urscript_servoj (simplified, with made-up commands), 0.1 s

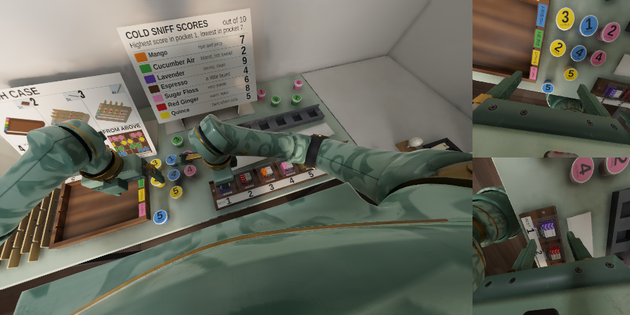R joints 45 14 -66 122 151 165 100, 309 -30 111, 1 -1 -100, 100 1 1, 60. L joints 47 47 -52 133 117 -139 124, 342 201 142, 0 0 -100, 0 -100 0, 110. Torso joints 337. Base. Camera 128 -19 573, 44 -14 -89, -30 -95 0
right: servoj([0.7940, 0.2415, -1.1518, 2.1235, 2.6384, 2.8795, 1.7374])
right: rq_move(115)
left: servoj([0.8147, 0.8200, -0.9146, 2.3224, 2.0364, -2.4230, 2.1578])
left: rq_move(0)
set_torso([0.337])
set_base([0.000, 0.000, 0.0000])

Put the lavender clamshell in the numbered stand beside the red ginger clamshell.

right: servoj([0.8827, 0.2447, -1.1557, 2.1230, 2.7390, 2.8825, 1.7871])
